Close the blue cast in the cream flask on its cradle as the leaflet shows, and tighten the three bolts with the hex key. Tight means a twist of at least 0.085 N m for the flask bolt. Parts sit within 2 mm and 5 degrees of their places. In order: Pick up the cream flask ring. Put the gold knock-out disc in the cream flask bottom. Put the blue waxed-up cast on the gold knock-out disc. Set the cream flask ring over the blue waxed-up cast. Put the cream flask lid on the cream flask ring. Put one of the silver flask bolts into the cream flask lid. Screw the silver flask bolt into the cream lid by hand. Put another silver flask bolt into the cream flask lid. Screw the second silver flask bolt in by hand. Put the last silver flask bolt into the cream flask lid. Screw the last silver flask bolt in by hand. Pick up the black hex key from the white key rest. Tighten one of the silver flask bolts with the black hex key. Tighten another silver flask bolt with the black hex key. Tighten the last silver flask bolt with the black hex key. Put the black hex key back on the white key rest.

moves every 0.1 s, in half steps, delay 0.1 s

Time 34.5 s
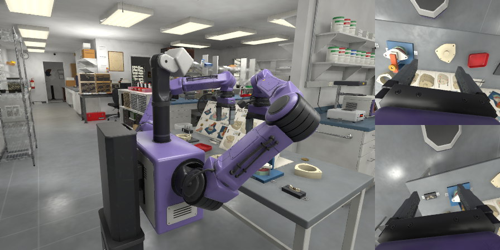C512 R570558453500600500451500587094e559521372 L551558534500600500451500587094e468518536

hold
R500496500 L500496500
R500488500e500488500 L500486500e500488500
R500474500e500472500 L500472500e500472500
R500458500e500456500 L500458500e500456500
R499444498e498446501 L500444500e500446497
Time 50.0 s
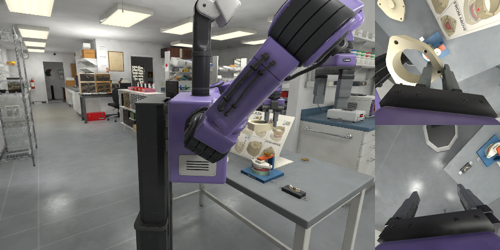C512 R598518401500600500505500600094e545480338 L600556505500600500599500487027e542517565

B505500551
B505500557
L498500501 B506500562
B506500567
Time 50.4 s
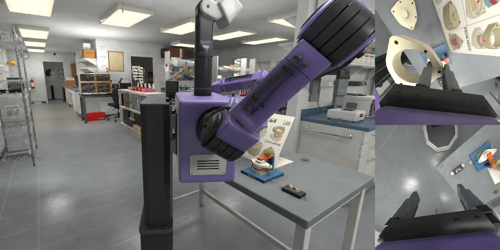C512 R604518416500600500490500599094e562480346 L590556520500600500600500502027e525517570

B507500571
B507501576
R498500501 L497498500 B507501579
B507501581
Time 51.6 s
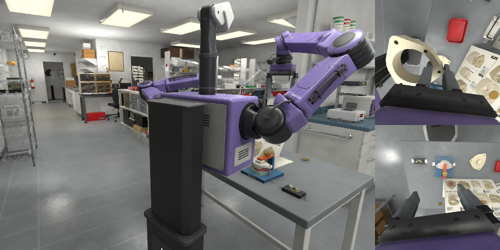C512 R601518494500600500427500569094e615480413 L523556562500600500574500567027e440518558

B507501576
B507501573
B506501569
B506501565
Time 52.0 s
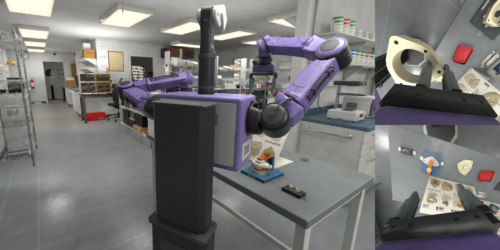C512 R588518516500600500413500550094e621480441 L496556565500600500557500582027e417518541

B506501559
R502498499 B505500554
B504500548
L502498499 B503500542
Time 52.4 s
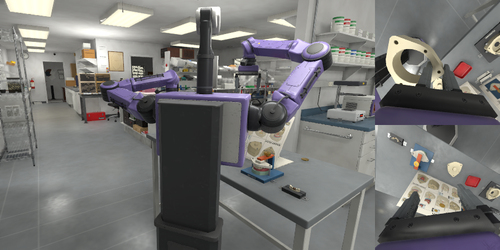C512 R575518531500600500406500533094e621480463 L476556563500600500541500591027e402518525

B503500535
B503500529
R502500499 L503498500 B502500522
B501500514
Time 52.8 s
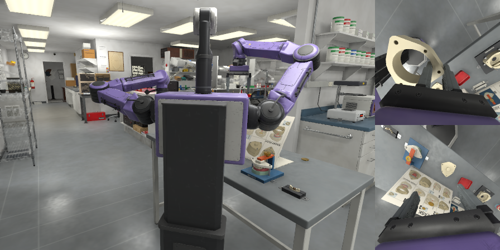C512 R566518539500600500403500523094e619480476 L464556559500600500531500595027e395518514

R503500498 L503498500 B500500507
hold
hold
L502498499
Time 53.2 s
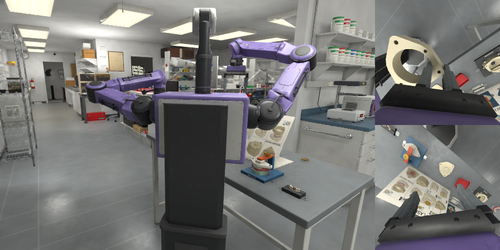C512 R564518541500600500402500520094e618480479 L461556558500600500528500596027e393517511

hold
hold
hold
hold
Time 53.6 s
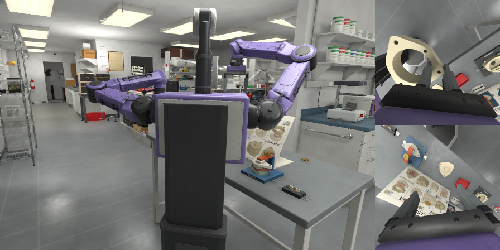C512 R564518541500600500402500520094e618480479 L461556558500600500528500596027e393517511

R520500500500516500466
R544500502500534500500
R582500506500560500500
R613500507500582500500
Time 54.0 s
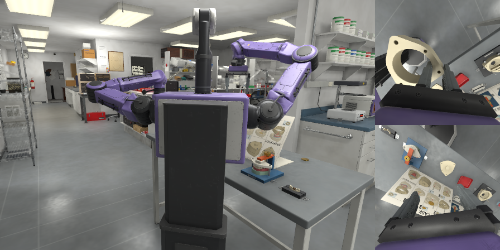C512 R568518541500600500405500531094e619481478 L461556558500600500529500596027e393517511

R634500509500598500500
R643500507500606500500
R644500509499610498500
R644500509499610498500
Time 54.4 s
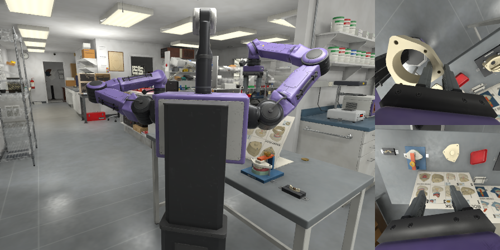C512 R589518542499600500434499575060e626484471 L461556558500600500529500596027e393517511

R647500509499612498500
R647500509500612497500
R649502508500612497500
R649502508499610498500
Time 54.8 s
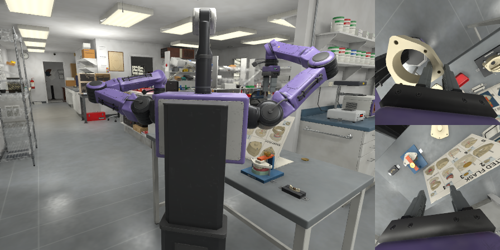C512 R612518544499600500492500600060e631488466 L461556558500600500529500596027e393517511

R647506509499610498500
R647512509499610498500
R646520510500610497500
R644526509500608497500
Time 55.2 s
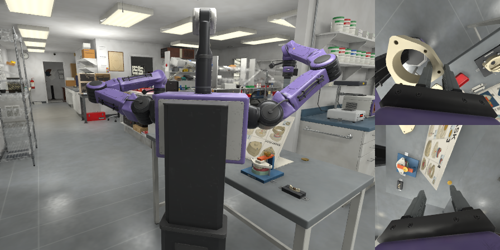C512 R636519545499600500551501586060e633490466 L461556558500600500528500596027e393517511

R642538508500606497500
R636550507500602497500
R619574508500590497500
R599594505500574497500
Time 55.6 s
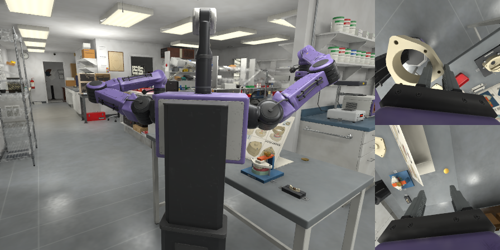C512 R659525546499600500591501542060e635494469 L461556558500600500529500596027e393517511

R574606504500554497500
R551610501500538497500
R532608503502524499500
R521608501502516499500
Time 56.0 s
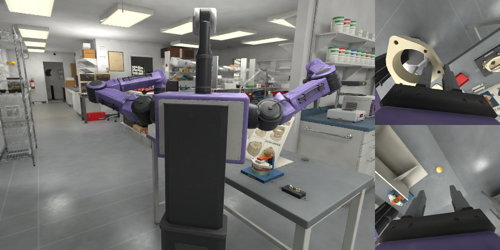C512 R671542547500600500599500513060e639502471 L461556558500600500529500596027e393517511

R513608500500510500500
R508608501500506500500
R504608499
R502608499
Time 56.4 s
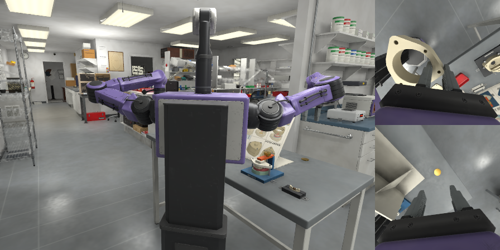C512 R673560547500600499600500507060e643510470 L461556558500600500529500596027e393517511

R500608500
R500608500
R500610500
R502610499
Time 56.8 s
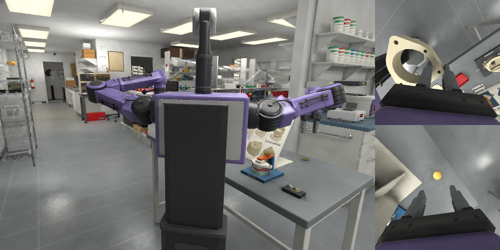C512 R673578548500600499600500507060e645517469 L461556558500600500528500596027e393517511

R499608498
R499606498
R499594498
R500578500
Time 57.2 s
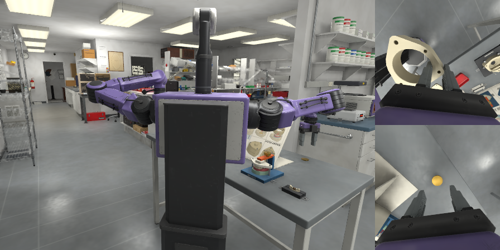C512 R673596547500600499600500507060e646522470 L461556558500600500529500596027e393517511

R500550500
R500526500
R500510500
hold
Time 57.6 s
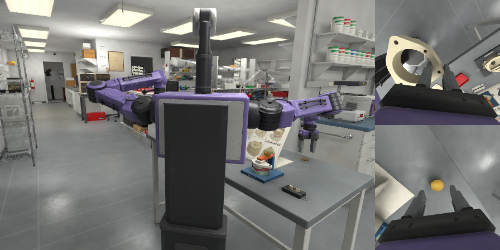C512 R673604547500600500600500507060e646525472 L461556558500600500529500596027e393517511

hold
hold
R500512500
R500526500
R500540500500502500500
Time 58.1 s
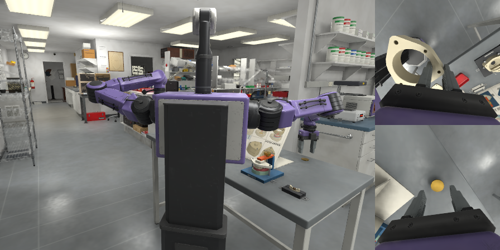C512 R673605547500600500600500507060e646526472 L461556558500600500529500596027e393517511

R500548500
R500548500
R499544498
R500530500502500499500
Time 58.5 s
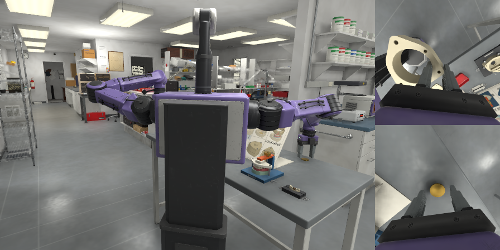C512 R673613548500600500600500506060e645528474 L461556558500600500529500596027e393517511

R500516500
hold
hold
hold
hold
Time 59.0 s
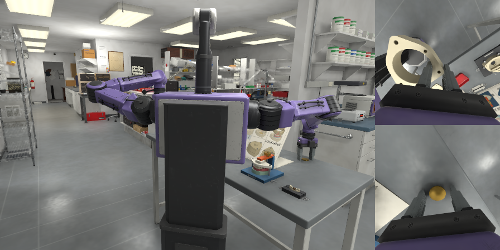C512 R673616548500600500600500506060e645529475 L461556558500600500528500596027e393517511

hold
hold
hold
hold
R500498500500500500488
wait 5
R500498500500500500460
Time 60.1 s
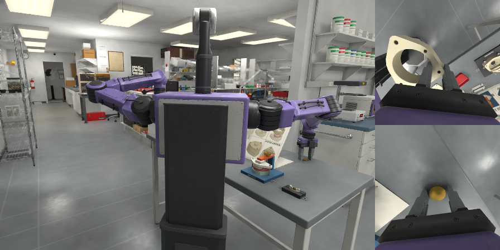C512 R673616548500600500600500506048e645529475 L461556558500600500529500596027e393517511

R499498498500500500460
R499498498500500500460
R499500498500500500490
R500488500500500500490
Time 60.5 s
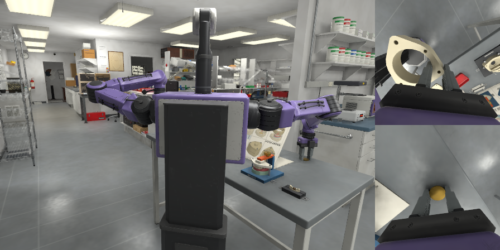C512 R673616548500600500600500506038e645529475 L461556558500600500529500596027e393517511

R500468500500500500490
R500444500
R500424497
R500406497
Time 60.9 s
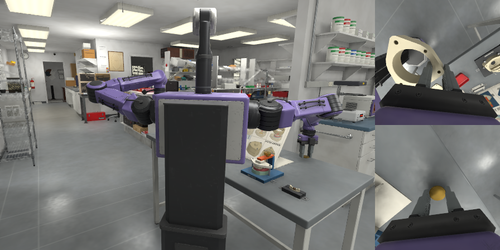C512 R673610548500600500600500506038e646528473 L461556558500600500528500596027e393517511

R500394497
R499380496
R500370493
R501362492
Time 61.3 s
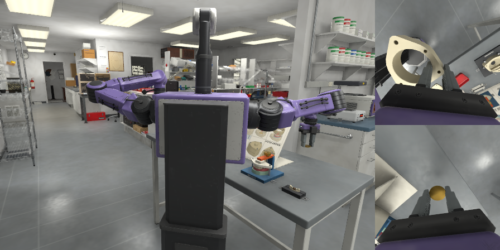C512 R673593547500600501600500506038e646523469 L461556558500600500528500596027e393517511

R500358490
R500356490
R500356490
R498356491
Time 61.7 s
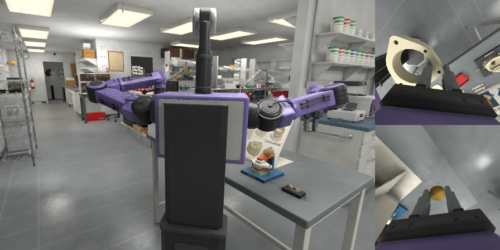C512 R673570546500600501600500506038e645516466 L461556558500600500529500596027e393517511

R494356492
R481358492
R463362491
R439378489
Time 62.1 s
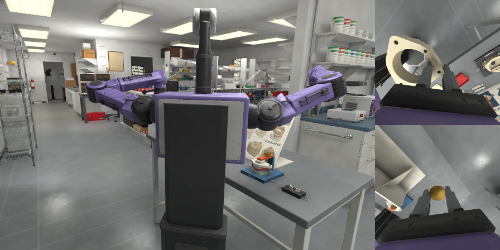C512 R672547544500600501600500506038e642507467 L461556558500600500528500596027e393517511

R412398489e485462486
R387428490
R371456492
R362484494
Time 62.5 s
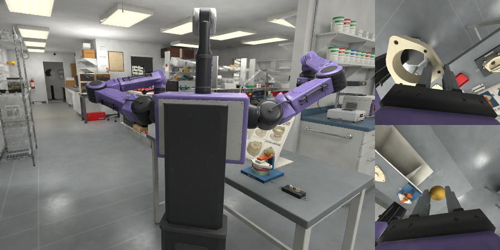C512 R658531543501600501600499506038e640501465 L461556558500600500528500596027e393517511

R358504495
R357518493
R357524493
R357526493
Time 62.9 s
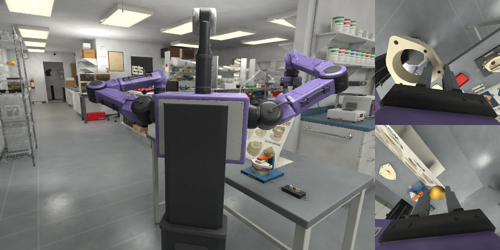C512 R635531542501600500600499506038e640501462 L461556558500600500528500596027e393517511

R358528495
R356528496
R356528496
R356528496
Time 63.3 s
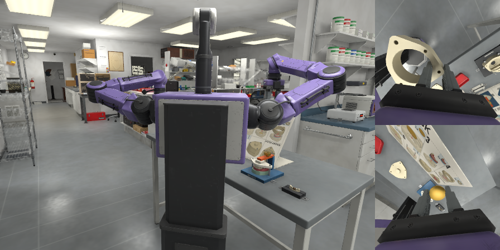C512 R612536542501600500600499506038e640501464 L461556558500600500528500596027e393517511

R358526495
R372524494
R394520495
R425516497
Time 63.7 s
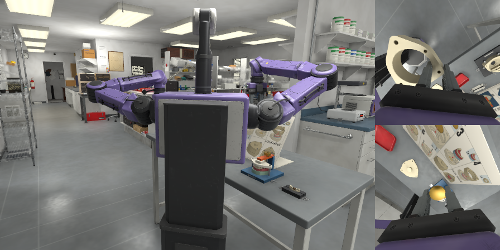C512 R590540541501600500600499506038e637498472 L461556558500600500528500596027e393517511

R458510497
hold
hold
hold
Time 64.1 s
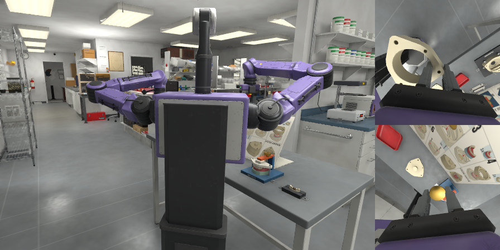C512 R583541541500600500600500506038e635497476 L461556558500600500529500596027e393517511

hold
B500500501
B500500505
B500500514
B500500526
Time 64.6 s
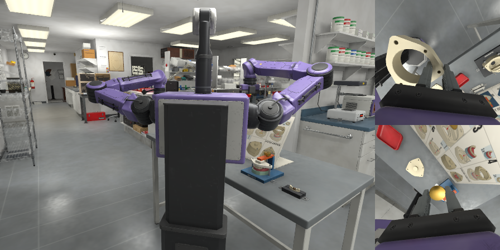C512 R582541541500600500600500506038e635497476 L461556558500600500528500596027e393517511

R497500500 B500500536
R496498501 L496500498 B501500545
R496498501 B501500554
B501500561
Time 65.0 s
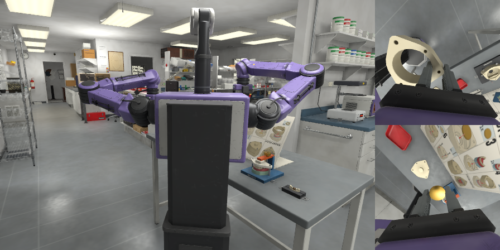C512 R573541548500600500599500516038e631497488 L450556553500600500518500598027e387517499

R497500500 L499498498 B500500568
B500500573
L498498497 B501500577
B501500580
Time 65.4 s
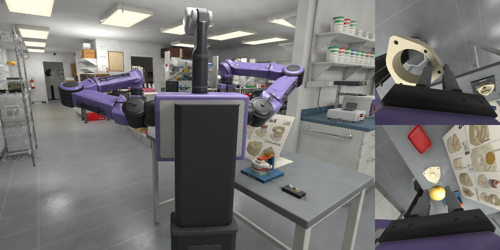C512 R552541558500600500594500535038e621497511 L431556538500600500499500600027e380517473

B501500581
B501500581
B501500580
B500500577
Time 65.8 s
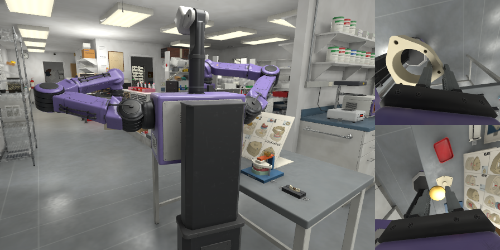C512 R524541565500600500582500557038e602497536 L411557517500600500475500597027e378518441

B500500573
B501500567
B501500561
L501498502 B500500553
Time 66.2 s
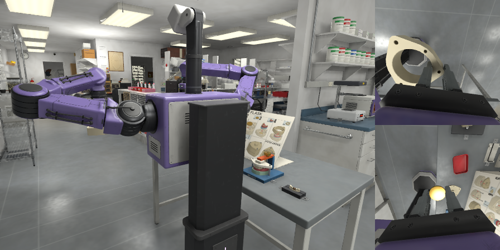C512 R498541564500600500568500573038e581497554 L399556493500600500454500589027e382518412

B500500544
R504498499 B501500534
B501500524
L502498503 B500500514
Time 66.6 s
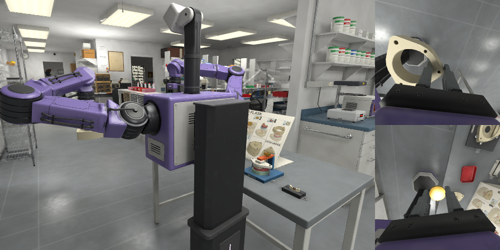C512 R483541562500600500557500582038e566497562 L394556477500600500443500582027e388518395

R502500503 L502498506 B501500505
R504500502 L502498503 B505500501
B512500500
B521500501
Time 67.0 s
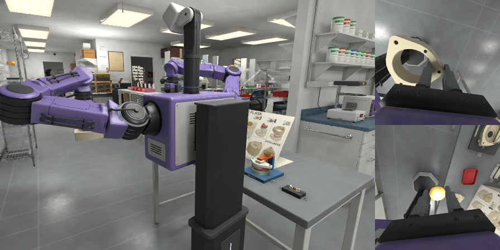C512 R480541562500600500555500583038e563497564 L393556475500600500441500580027e389517393

B529500502
B536500503
B542500504
B548500505
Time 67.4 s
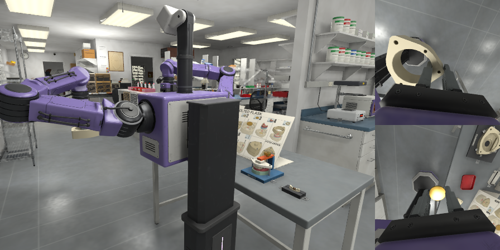C512 R472541570500600500555500584038e555497573 L385556483500600500440500580027e382517401

B553500505
B559500505
B563500506
B567501507
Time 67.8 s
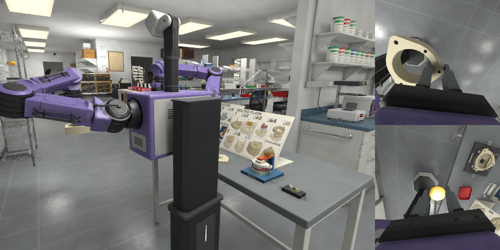C512 R455541586500600500554500584038e538497591 L370556498500600500439500579027e368517416

B569501507
B571500505
B572500504
B573500506
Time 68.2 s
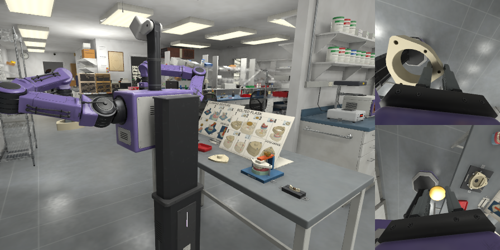C512 R433541607500600500552500585038e516497613 L349556518500600500438500578027e349517435

B572501507
B571501507
B569501506
B566500504
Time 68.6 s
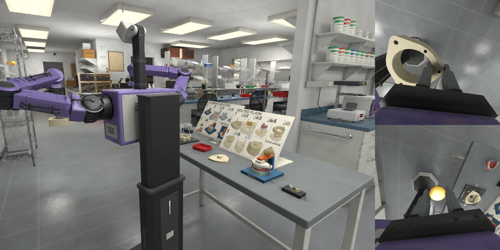C512 R409542629500600500550500586038e492497636 L327556538500600500436500577027e329517455

B561500504
B557500505
B552500505
B546500504
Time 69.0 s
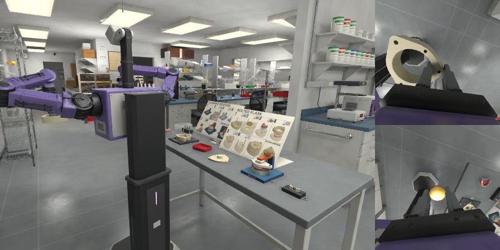C512 R389542648500600500549500587038e471497656 L308557555500600500435500576027e311517472

B539500504
B533500503
B526500502
B518500502
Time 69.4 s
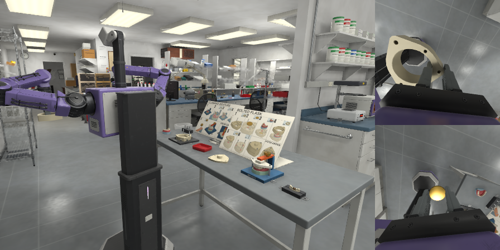C512 R375542660500600500548500588038e458497669 L295557566500600500434500575027e299517484

B510500501
B504500499
B501500494
B501500486
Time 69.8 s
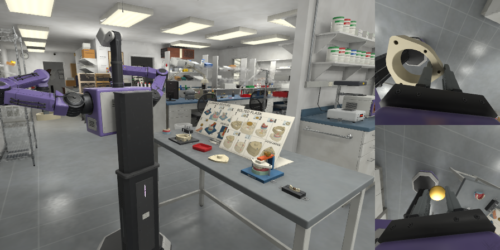C512 R370542663500600500548500588038e453497672 L291557570500600500434500575027e295517487

B502500478
B504500470
L501498504 B505500463
R501500502 B506500456
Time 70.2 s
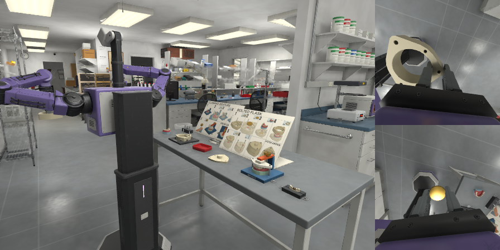C512 R377541666500600500553500585038e460497670 L292556577500600500438500579027e291517494

B507500449
R504498499 L503498500 B508500443
B508500437
B509500432
